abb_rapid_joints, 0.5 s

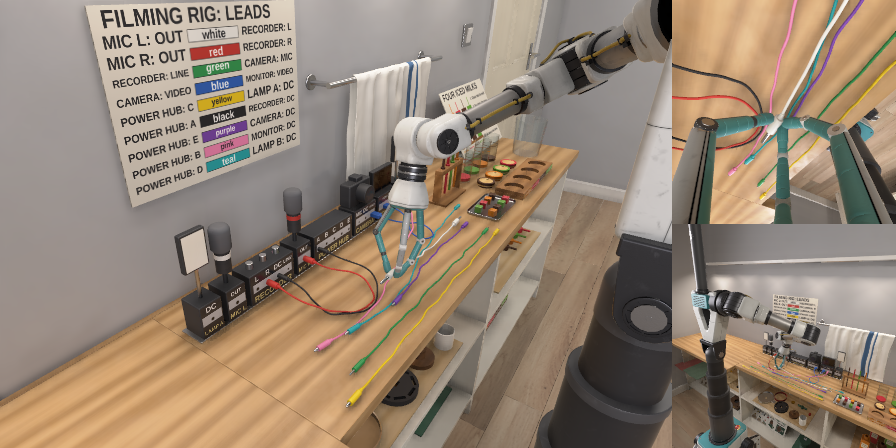R joints 55 59 -89 118 70 -62 -120, 424 -191 54, -5 26 -96, -100 0 5, 7, tips 0 -22 199, 4 1 200, -4 0 201. Torso joints 466. Base. Camera 48 555 600, 52 -72 -46, -81 -59 0
MoveAbsJ [54.7,59.3,-88.9,118.2,69.7,-61.7,-120.4], vmax, fine, tool0;
g_MoveTo 6.9;
Set_thumb [0.0,-21.6,198.7];
Set_index [3.8,0.7,200.3];
Set_middle [-4.1,0.2,200.9];
Set_torso [465.5];
Set_base [0.0,0.0,0.0];

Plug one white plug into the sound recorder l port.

MoveAbsJ [55.2,56.6,-85.9,121.6,65.2,-64.5,-97.7], vmax, fine, tool0;
g_MoveTo 15.3;
Set_thumb [0.0,-13.1,196.3];
Set_index [-12.1,-6.5,193.3];
Set_middle [12.8,-8.0,193.0];
Set_base [-0.1,0.0,0.0];
